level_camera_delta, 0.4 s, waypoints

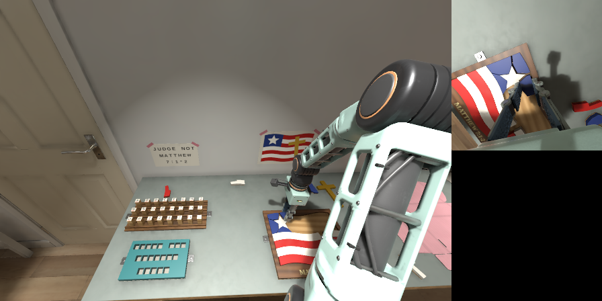R 263 648 410, 0 100 0, 6 0 100, 28. Base. Camera 1491, 0 60 80, 100 0 0

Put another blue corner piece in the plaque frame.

R496502502500502500490 B500501500
